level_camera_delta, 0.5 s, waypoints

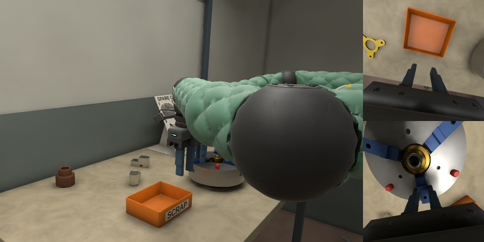R 86 356 1042, 0 100 0, 41 0 -91, 23. L 23 300 781, 0 100 0, 58 0 81, 36. Base. Camera 451, 1 21 98, 100 -5 0

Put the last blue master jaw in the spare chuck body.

R500498500501499500513 L500500500
